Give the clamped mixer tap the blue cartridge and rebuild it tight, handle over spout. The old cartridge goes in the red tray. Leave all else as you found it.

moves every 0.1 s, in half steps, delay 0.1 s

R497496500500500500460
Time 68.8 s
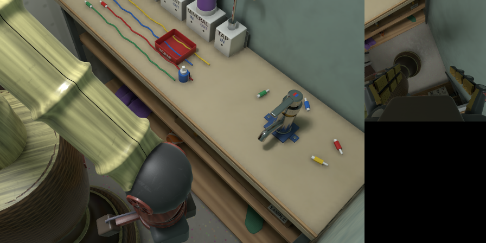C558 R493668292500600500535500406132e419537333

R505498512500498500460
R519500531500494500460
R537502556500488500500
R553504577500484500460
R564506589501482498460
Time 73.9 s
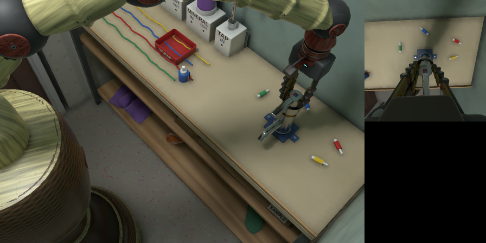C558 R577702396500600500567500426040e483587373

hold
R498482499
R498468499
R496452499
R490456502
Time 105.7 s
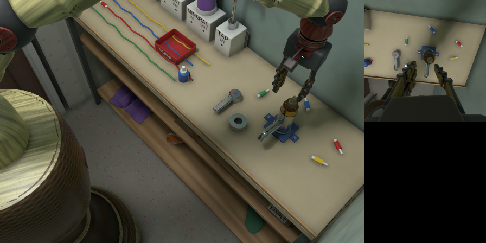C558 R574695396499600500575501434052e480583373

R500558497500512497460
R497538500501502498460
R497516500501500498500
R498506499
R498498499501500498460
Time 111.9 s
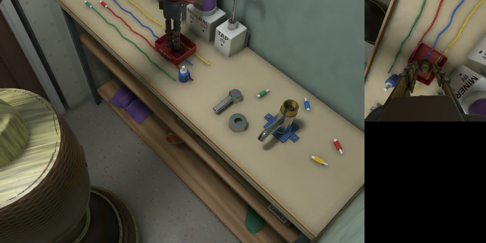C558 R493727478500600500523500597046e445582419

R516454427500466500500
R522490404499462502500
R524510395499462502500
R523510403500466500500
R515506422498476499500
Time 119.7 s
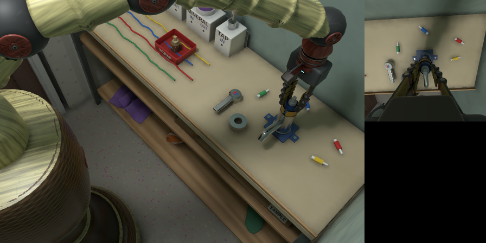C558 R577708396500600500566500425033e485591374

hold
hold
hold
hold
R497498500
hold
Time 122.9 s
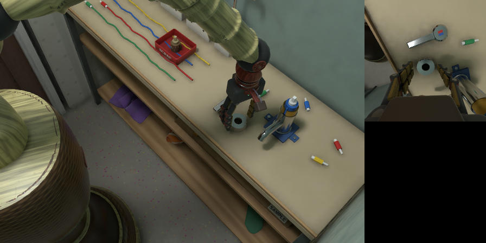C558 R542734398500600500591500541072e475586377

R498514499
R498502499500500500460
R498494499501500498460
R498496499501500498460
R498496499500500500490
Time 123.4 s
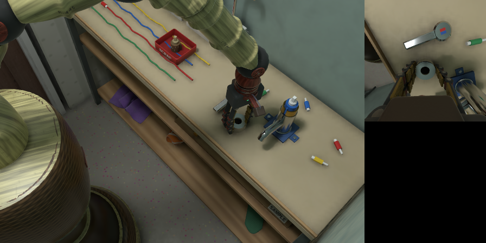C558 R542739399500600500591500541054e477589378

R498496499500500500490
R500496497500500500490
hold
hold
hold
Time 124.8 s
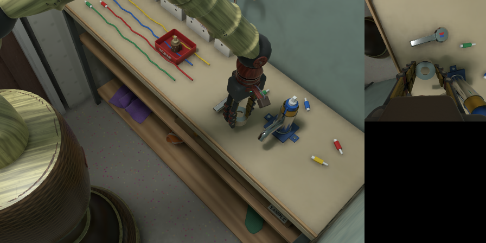C558 R542726398500600500586500552053e473582377

R498394499500452503500
R501394498500448503500
R507398498499446502500
R531410497499448502500
R559428494499450502500
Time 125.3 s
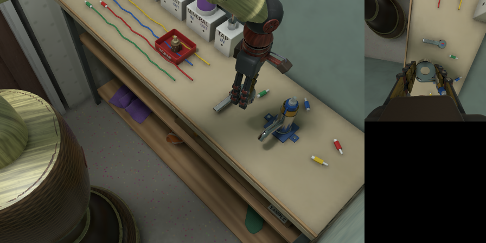C558 R543699398500600500552500585053e463566374

R583462493500452500500
R594492492500456500500
R597506492500460500500
R592504492501466498500
R570502493501476496500
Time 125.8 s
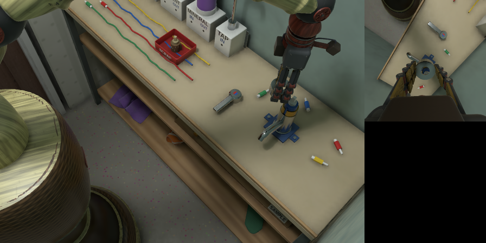C558 R568693397498600499513501599053e474576373

R546500494501486496500
R521498497
hold
hold
hold
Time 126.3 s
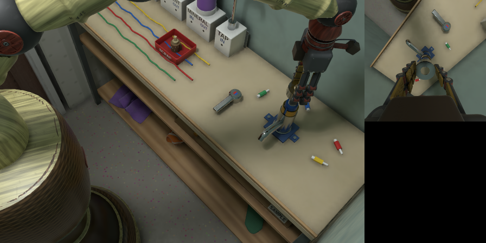C558 R577694396500600500504500600053e481584373

hold
R500498500
hold
R497496500
hold
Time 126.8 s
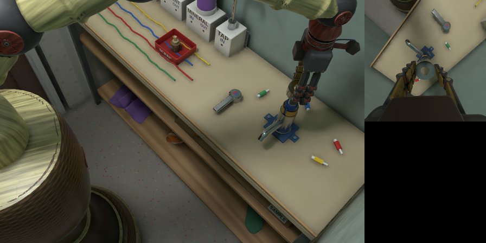C558 R577694396500600500504500600053e481584373

hold
hold
R498506499
R498516499
R497520497
R498518499
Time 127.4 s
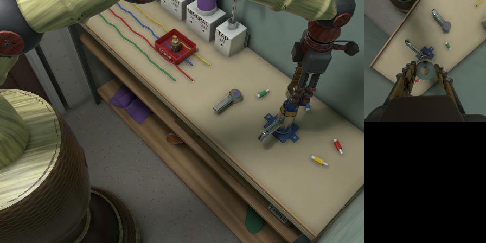C558 R577697396500600500504500600053e482585373

R496522499
R496528499
R498530499
R498528499
R498520499
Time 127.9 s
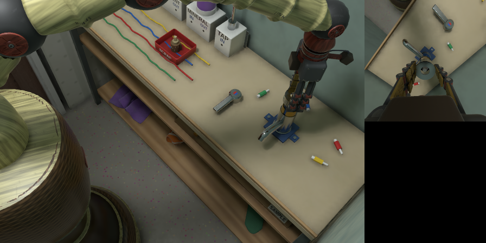C558 R577704396500600500504500600053e484589373

R498512499
R497508497
R496508499
hold
R497500500
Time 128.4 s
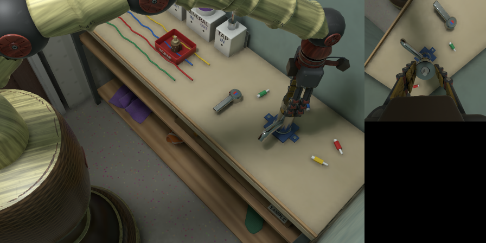C558 R577709396500600500504500600053e484591374

hold
hold
R498500499500546500500
R497500500500590500500
R497500500500606500500
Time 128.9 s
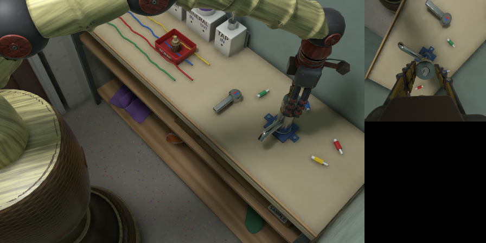C558 R577709396500600500527500596053e485592374

R497500500500608500500
R498500499500610500500
R498500499501608498500
R498500499501608498500
R498500499501608498500
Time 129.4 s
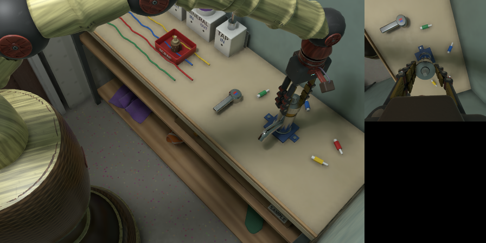C558 R577709396500600500596501528053e485592374

R498500499501608498500
R498500499501608498500
R498500499501608498500
R498500499501608498500
R498500499501608498500
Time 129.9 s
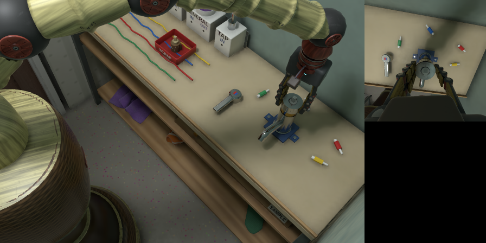C558 R577709396499600500574500432053e485592374

R498500499500610497500
R498500499500610497500
R498500499500608497500
R498500499501608498500
R498500499500608500500
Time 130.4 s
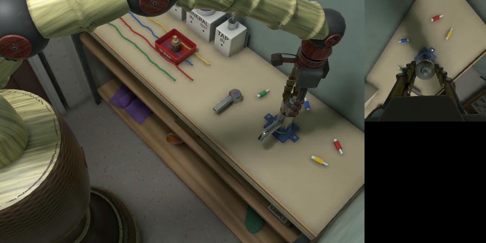C558 R577709396500600500480500402053e485592374

R498500499500608500500
R498500499501608498500
R498500499500608497500
R498500499500608500500
R498500499501608498500
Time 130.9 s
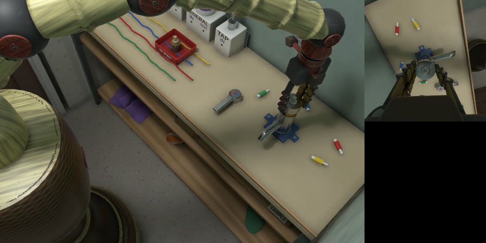C558 R577709396500600500406500466053e485592374

R498500499501608498500
R497500500501608498500
R497500500501608498500
R497500500500608500500
R497500500500602500510
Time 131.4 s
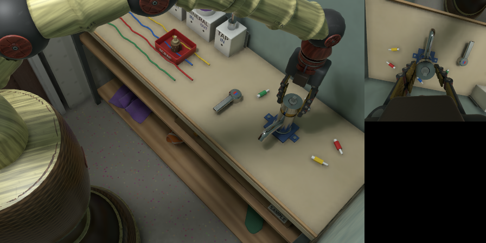C558 R577710396500600500422500562053e485592374

R498500499498568499500
R498500499498530499500
hold
R498500499500494500500
R497498500500454500500
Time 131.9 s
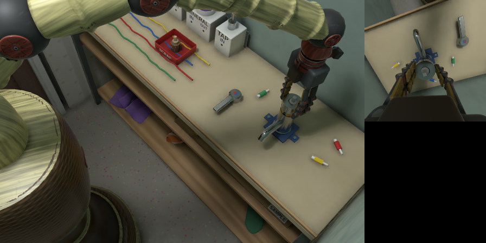C558 R577710396499600499454500589058e485592374

R497494497501412498500
R496494499501394498500
R497494497500392500500
R498496499498392499500
R498498499498392499500
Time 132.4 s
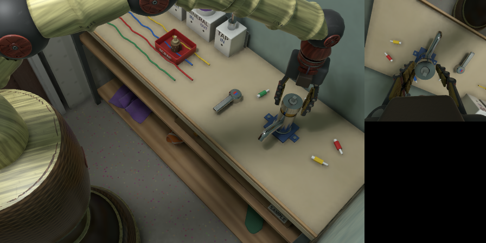C558 R577710396500600500403500523063e485592374

R496498499499392502500
R498496499499392502500
R498496499500392500500
R497496497500392500500
R497496497500392500500
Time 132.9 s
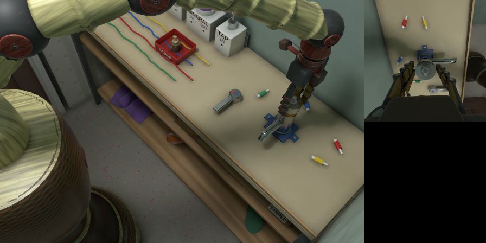C558 R577710396500600500430500429063e485592374

R498496499500392500500
R498496499500392500500
R498496499500392500500
R498496499500392500500
R496498499500390500500
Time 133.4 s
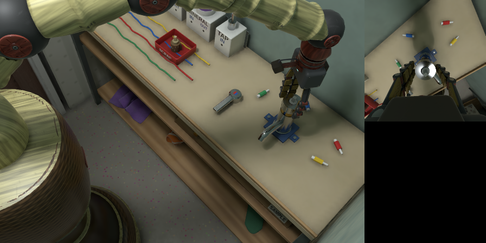C558 R577710396500600500526500403063e485592374

R496498499498390499500
R498496499498392499460
R498494499500392500460
R498496499500400500460
R498498499500434500500
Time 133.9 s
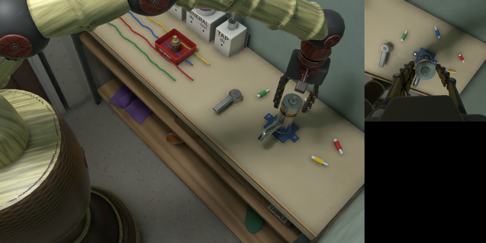C558 R577710396500600500596500473063e485592374

R497498500500470500500
R497496500500492500460
R496496499500506500460
R496496499500546500490
R497496497500588500490
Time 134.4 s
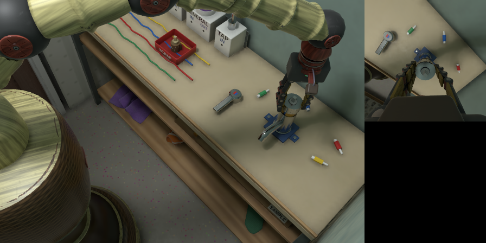C558 R577710396500600500599500488053e485592374

R496496499500606500490
R496496499500608500500
R496496499500608500500
R496496499500608500500
R496496499500608500500
